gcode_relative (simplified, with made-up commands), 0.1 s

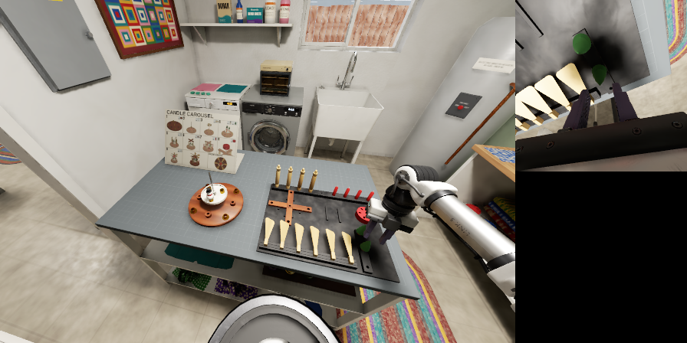R 597 -286 926, -19 6 -98, -26 -97 -1, 35. Base. Camera 252 18 1440, 73 16 -66, 21 -98 0

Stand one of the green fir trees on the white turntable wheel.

G91 G1 X-0.1 Y-0.2 Z-3.7
